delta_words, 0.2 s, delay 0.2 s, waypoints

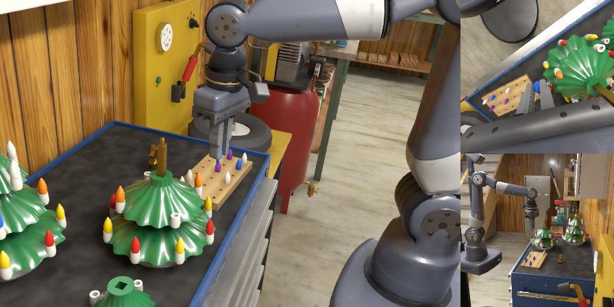R 12 360 704, 0 100 1, -56 1 -83, 12. Base. Camera 529, 4 46 89, 100 -9 0

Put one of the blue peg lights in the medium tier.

R left 41 up 3 near 98 tipnear 1 close 5 B500500500
